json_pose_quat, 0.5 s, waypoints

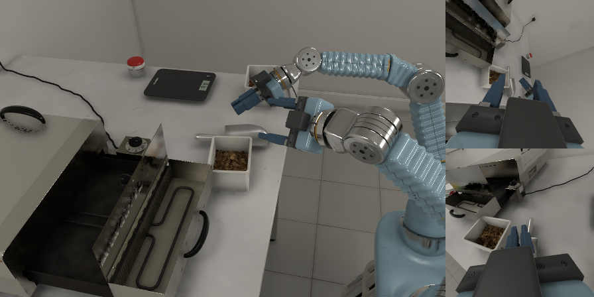R 659 -107 984, 76 52 -40, 55 -83 -5, 9. L 534 142 1148, 79 -50 -35, -13 -70 70, 60. Camera 450 804 1668, 20 -72 -67, -97 -23 -5
{"right": {"position": [0.659, -0.107, 0.984], "rotation": [0.177, -0.804, -0.229, -0.520], "gripper": 0.009}, "left": {"position": [0.534, 0.142, 1.148], "rotation": [0.368, 0.813, 0.117, 0.435], "gripper": 0.060}}

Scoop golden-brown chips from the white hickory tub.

{"right": {"position": [0.671, -0.135, 0.927], "rotation": [0.169, -0.880, -0.059, -0.440], "gripper": 0.030}}
